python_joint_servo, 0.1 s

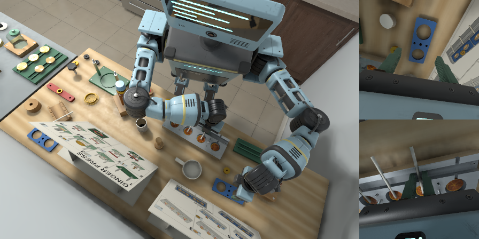R joints 119 1 -93 105 -92 88 -56, 358 77 33, 0 0 -100, 34 94 0, 15. L joints 125 34 -89 77 93 -95 -61, 606 223 105, 0 0 -100, 97 -25 0, 76. Torso joints 370. Base. Camera 752 -49 888, -45 -1 -89, -19 98 8
right.servo_j([2.075, 0.017, -1.617, 1.838, -1.600, 1.534, -0.975])
right.gripper.move(0.015)
left.servo_j([2.178, 0.588, -1.554, 1.345, 1.624, -1.653, -1.061])
left.gripper.move(0.076)
torso.move(0.370)
base.move(0.000, 0.000, 0.000)

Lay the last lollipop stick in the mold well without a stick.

right.servo_j([2.080, 0.017, -1.610, 1.838, -1.592, 1.539, -0.976])
